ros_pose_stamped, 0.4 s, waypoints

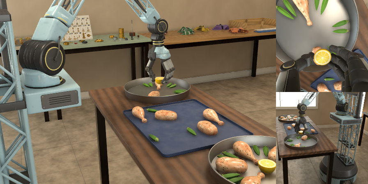R 680 214 107, 2 -3 -100, 64 -77 3, 47, tips 0 -35 175, 30 31 177, 0 35 178, -30 32 177. Base. Camera -92 -1344 604, 36 88 -31, 92 -39 -3
pose: {position: {x: 0.6802, y: 0.2141, z: 0.1072}, orientation: {x: 0.941, y: 0.339, z: 0.003, w: 0.016}}
gripper: {position: 0.0472}
thumb: {thumb_x: 0.0000, thumb_y: -0.0350, thumb_z: 0.1753}
index: {index_x: 0.0303, index_y: 0.0306, index_z: 0.1771}
middle: {middle_x: 0.0000, middle_y: 0.0355, middle_z: 0.1784}
ring: {ring_x: -0.0303, ring_y: 0.0316, ring_z: 0.1772}
base: {forward: 0.0000, left: 0.0000, turn_left: 0.000}

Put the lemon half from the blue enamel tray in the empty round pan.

pose: {position: {x: 0.6982, y: 0.2849, z: 0.0864}, orientation: {x: 0.966, y: 0.257, z: 0.004, w: 0.015}}
gripper: {position: 0.0323}
thumb: {thumb_x: 0.0000, thumb_y: -0.0312, thumb_z: 0.1745}
index: {index_x: 0.0303, index_y: 0.0305, index_z: 0.1771}
middle: {middle_x: 0.0000, middle_y: 0.0293, middle_z: 0.1774}
ring: {ring_x: -0.0303, ring_y: 0.0313, ring_z: 0.1771}
base: {forward: -0.0001, left: 0.0000, turn_left: 0.000}
